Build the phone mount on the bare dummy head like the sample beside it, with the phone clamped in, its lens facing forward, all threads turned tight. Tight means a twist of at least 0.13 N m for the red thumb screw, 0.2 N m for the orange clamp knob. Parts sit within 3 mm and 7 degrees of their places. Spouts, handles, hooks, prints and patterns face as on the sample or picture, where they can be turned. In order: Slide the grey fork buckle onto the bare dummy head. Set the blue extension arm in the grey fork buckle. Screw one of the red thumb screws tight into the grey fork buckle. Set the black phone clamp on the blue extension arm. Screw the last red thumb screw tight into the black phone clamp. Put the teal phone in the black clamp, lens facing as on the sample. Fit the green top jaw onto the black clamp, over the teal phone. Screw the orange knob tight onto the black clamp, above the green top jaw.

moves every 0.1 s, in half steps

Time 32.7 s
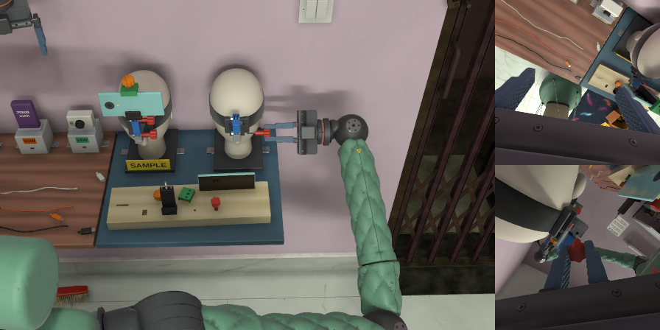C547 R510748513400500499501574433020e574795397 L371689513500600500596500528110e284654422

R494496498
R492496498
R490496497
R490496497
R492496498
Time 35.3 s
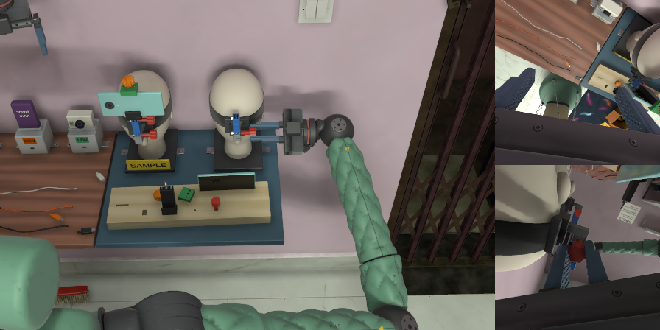C547 R501748513400500498502544410021e580787396 L371689513500600500596500528110e284654422

R495498496394500499500
R497496497389500499500e549390496
R497496497392500498500
R495496496390500497500
R497498497389500499500e528394511
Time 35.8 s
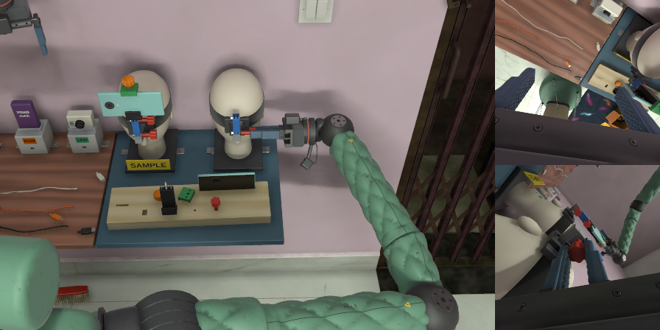C547 R501748513400500498502456410021e593759393 L371689513500600500596500528110e284654422

R497498497389500499500
R497496497390500497500
R497496497390500497500
R496496499390500497500
R494496498390500497500
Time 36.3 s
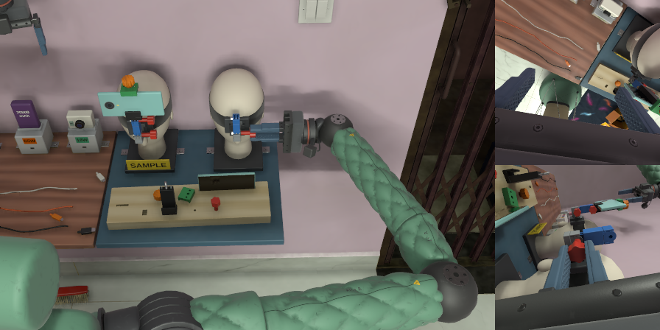C547 R501748513400500497500400503021e596742394 L371689513500600500596500528110e284654422

R494496498390502497500e502454515
R495496496390502497500
R497496497388500497500
R496496499390500497500
R494496498392500498500
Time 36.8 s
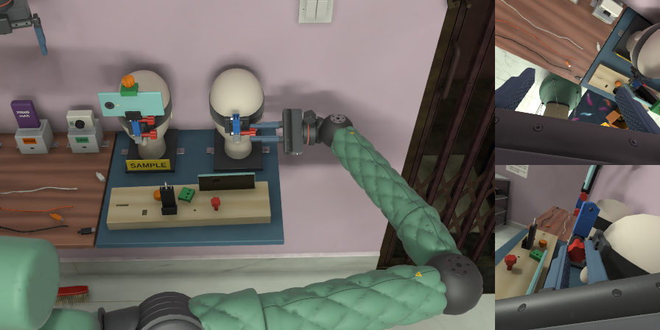C547 R501748513400500498498443582021e597736395 L371689513500600500596500528110e284654422

R494498498390502497500
R495498496390502497500
R497498497390500497500
R496496499392500498500e499468516
R496496499398500498511
